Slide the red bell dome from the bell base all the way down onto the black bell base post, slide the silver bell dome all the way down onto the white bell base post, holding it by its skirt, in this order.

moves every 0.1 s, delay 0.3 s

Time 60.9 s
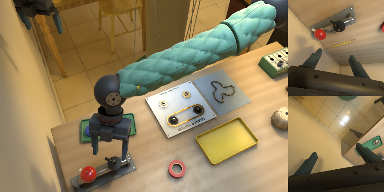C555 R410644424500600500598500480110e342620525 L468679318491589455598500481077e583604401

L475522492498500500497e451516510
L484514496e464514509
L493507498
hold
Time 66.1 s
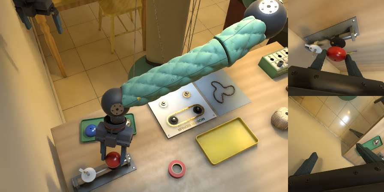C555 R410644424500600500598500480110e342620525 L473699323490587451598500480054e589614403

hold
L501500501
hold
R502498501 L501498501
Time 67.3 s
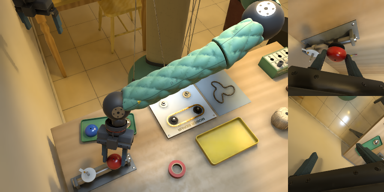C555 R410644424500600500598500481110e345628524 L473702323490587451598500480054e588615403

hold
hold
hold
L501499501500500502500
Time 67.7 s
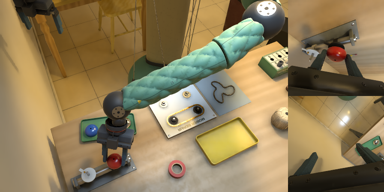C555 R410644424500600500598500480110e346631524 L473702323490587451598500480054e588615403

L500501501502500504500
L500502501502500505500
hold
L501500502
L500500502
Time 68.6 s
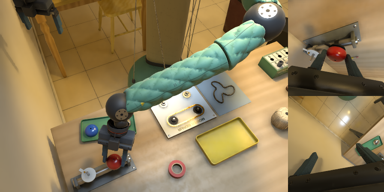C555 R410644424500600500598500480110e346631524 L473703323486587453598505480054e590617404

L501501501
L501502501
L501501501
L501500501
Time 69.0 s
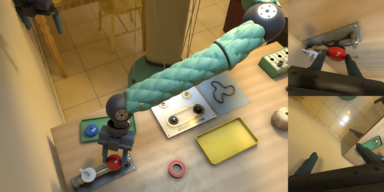C555 R410644424500600500598500480110e346631524 L473704323486587453598505480054e590617404

L501499501
hold
hold
L501499501500500500516
hold
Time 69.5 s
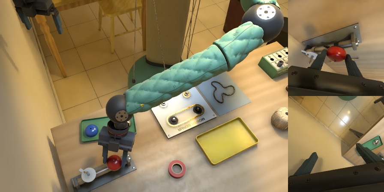C555 R410644424500600500598500481110e346631524 L473705323486587453598505480054e589618404

hold
hold
hold
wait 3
L502493501
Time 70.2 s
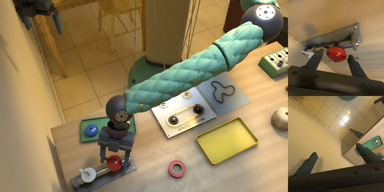C555 R410644424500600500598500480110e346631524 L473705323486587453598505480070e589618404

L502486502
L501474504500501500500e497490497
L501467510500502500500e501485496
L503474526500507499500e511488498
L506487542500512499500e521495501
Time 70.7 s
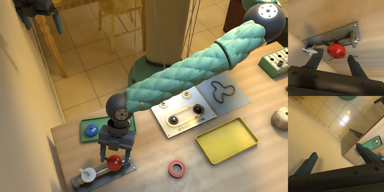C555 R410644424500600500598500481110e346631524 L473700324485587453598505480070e591615404

L507497551499515499500e525501503
L507500551499515499497e522502503
L506504551499515498500e517503503
L505506550499515498500e514502503
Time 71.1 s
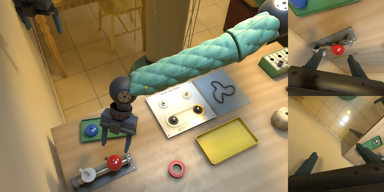C555 R410644424500600500598500480110e346631524 L475693338480587455594504465070e602610403

L505513546500513499500
L505519539500510499500
L504526530500507499500
L503529523500504500500e497519504
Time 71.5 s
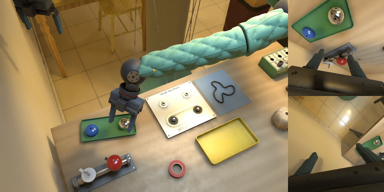C555 R410644424500600500598500480110e346631524 L477697359473586458585501447067e611610405

L502522513e495513502
R501498501 L502515508500501500500e494510501
L502506503
L501501502
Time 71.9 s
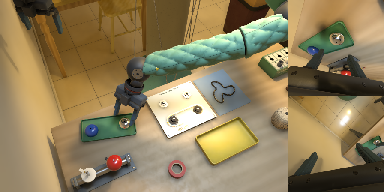C555 R410644424500600500598500481110e346631524 L479708368470587460581500441067e613616407

L501498501
hold
L501499501500500500497
L500503501500501500500
L500508501500502500500
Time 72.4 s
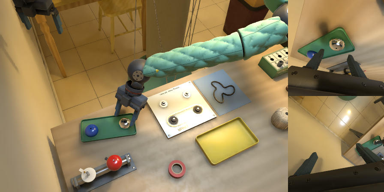C555 R410644424500600500598500480110e346631524 L479710369470587460581500441067e613618407

L500513501500502500500
L500516501500502500500
L500515501
L500510502
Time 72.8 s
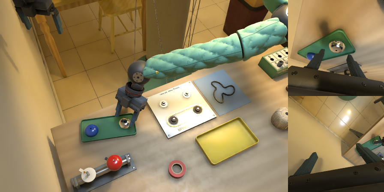C555 R410644424500600500598500480110e346631524 L479713369470587461579500439064e612619407

L501504501500500501497
L501500501500500501497
L501499501500500500500
L501499501
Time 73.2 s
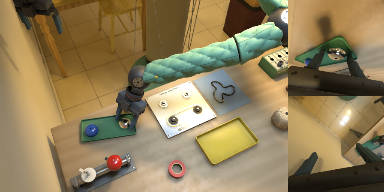C555 R410644424500600500598500481110e346631524 L478719369469587461579500438064e612623408

L501499500500500500460
L501498501500500500460
L501498501500500500490
L501498501500500500490
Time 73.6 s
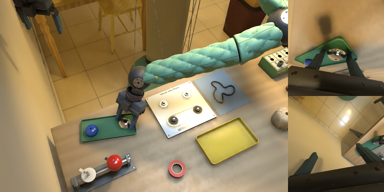C555 R410644424500600500598500480110e346631524 L478719369469587461579500438054e612623408

L501499501500500500490e494499499
Le494499499
L501498501
hold
hold
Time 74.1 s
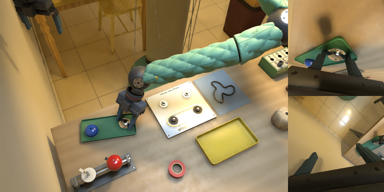C555 R410644424500600500598500480110e346631524 L478719369469587461579500438053e611622408

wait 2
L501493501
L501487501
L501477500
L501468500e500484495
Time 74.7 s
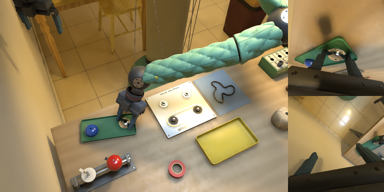C555 R410644424500600500598500481110e346631524 L478718369469587461579500438053e611622408

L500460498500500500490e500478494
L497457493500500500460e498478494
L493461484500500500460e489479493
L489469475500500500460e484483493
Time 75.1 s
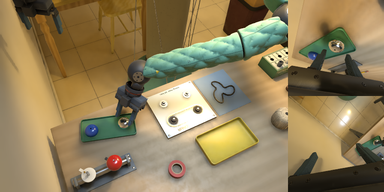C555 R410644424500600500598500480110e346631524 L478706369469587461579500438054e613615406

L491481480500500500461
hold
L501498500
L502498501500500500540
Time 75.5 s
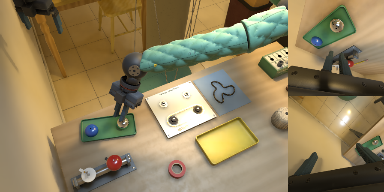C555 R410644424500600500598500481110e346631524 L474693360469587461579500438000e610607404

L502500503500499500540
L502505506500498500540
L503513511500495500540
L505521517499492500531
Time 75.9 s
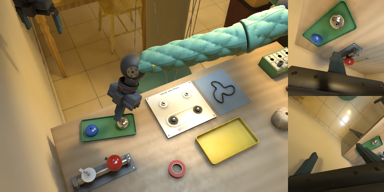C555 R410644424500600500598500481110e346631524 L474693360470587461579500439014e610607404

L506527519499490501500
L506529518500491501500e491524504
L504525514500493500500
L502516508
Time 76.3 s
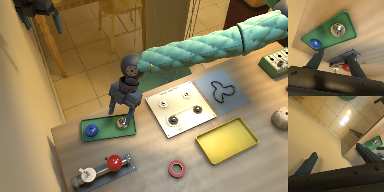C555 R410644424500600500598500480110e346631524 L475702366473587458585500447067e610614405

L502508503
hold
hold
L501499501
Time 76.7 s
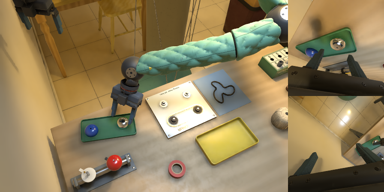C555 R410644424500600500598500481110e346631524 L477710370476587456588500452067e609620407

L500503501
L500508501500499500497
L501513501
L501516501
L501514501e491508501
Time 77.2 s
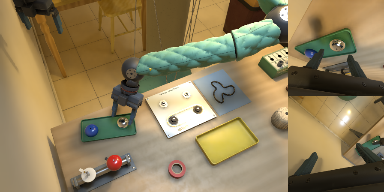C555 R410644424500600500598500480110e346631524 L476712370476587456588500452067e608621407

L501510501
L501504501
hold
hold
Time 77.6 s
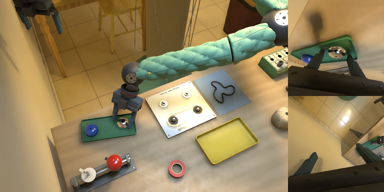C555 R410644424500600500598500480110e346631524 L476718370477587456588500453064e607624408

L501499501500500500460
L501499500500500500460
L501499500500500500460
L501499501500500500460
L501499501500500500490
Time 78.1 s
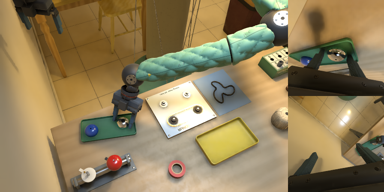C555 R410644424500600500598500480110e346631524 L476719370477587456588500453064e606625408

L501499501500500500490
L502499501500500500490
hold
hold
hold
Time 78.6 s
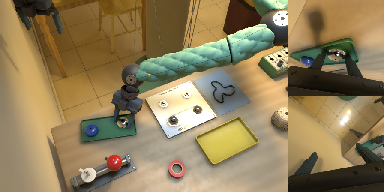C555 R410644424500600500598500480110e346631524 L476719370477587456588500453054e607625408

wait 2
L501494501
L501487501
L500476500
L500468500e499484495
L499460498e499479494
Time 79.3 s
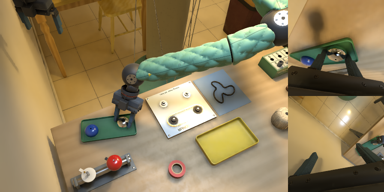C555 R410644424500600500598500481110e346631524 L476717370477587456588500453054e607624408

L498458493e498479494
L494460484e491479493
L490467474
L486478465
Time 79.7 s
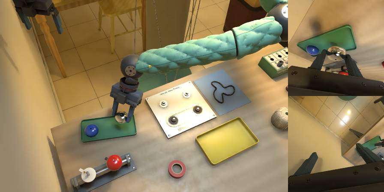C555 R410644424500600500598500480110e346631524 L476702368477587456588500453054e609615405

L484489460e471497495
L483494456e468500496
L483496457e466502497
L483498457e463505498
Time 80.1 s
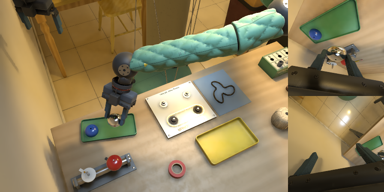C555 R410644424500600500598500480110e346631524 L469693354477587457588500453053e602609403

L483498457e460506499
L483498457e456507500
L483498458e454508502
L483499458e451511504
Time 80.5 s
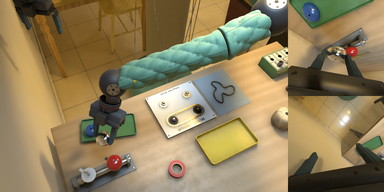C555 R410644424500600500598500481110e346631524 L461692335477587457588500453053e589609402

L485503461e449513506
L490511472
L495517486
L500517495
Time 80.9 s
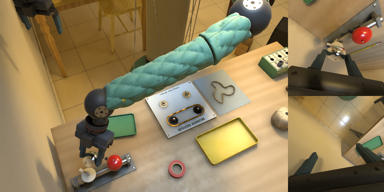C555 R410644424500600500598500481110e346631524 L453693317477587457588500453053e573611403

L501513500
L502507501
L501504502
L501501501
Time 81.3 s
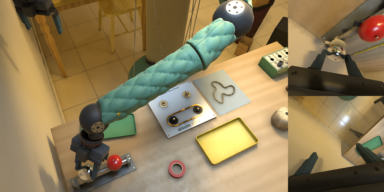C555 R410644424500600500598500481110e346631524 L451700313477587456588500453053e567616405

hold
L501499502
hold
hold
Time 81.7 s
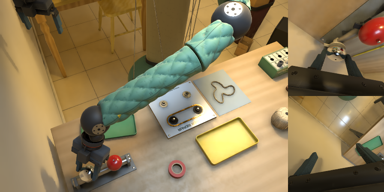C555 R410644424500600500598500480110e346631524 L451702313477587456588500453053e566617406

hold
L501498501
L501499501
L501500501
L501500501
L501500501
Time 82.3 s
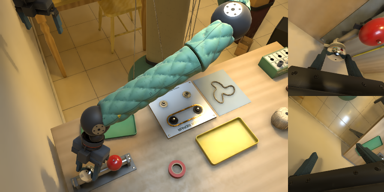C555 R410644424500600500598500481110e346631524 L451702313477587456588500453053e566617406

hold
L502499502
L502499502
L501500501
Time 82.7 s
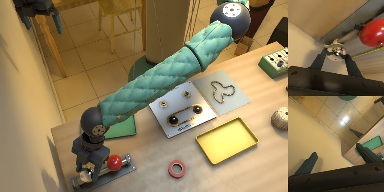C555 R410644424500600500598500480110e346631524 L451703313477587456588500453054e566618406

L501501501
L501500501
L501500501
L501500502
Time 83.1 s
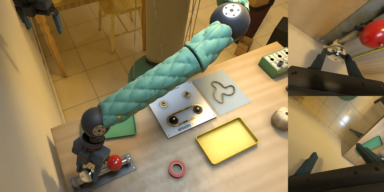C555 R410644424500600500598500481110e346631524 L451704313477587456588500453053e565618406

L501501502
hold
hold
L502498502
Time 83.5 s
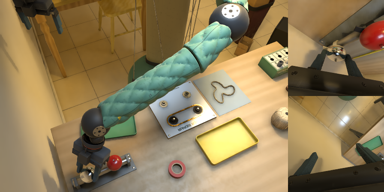C555 R410644424500600500598500480110e346631524 L451705313477587456588500453053e565619406

hold
hold
L501498501
L502498502
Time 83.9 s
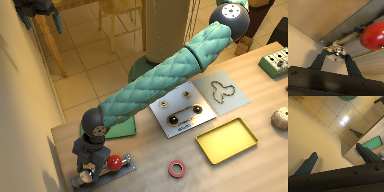C555 R410644424500600500598500480110e346631524 L451705313477587456588500453053e565619406

hold
hold
hold
L501498501500500500517
hold
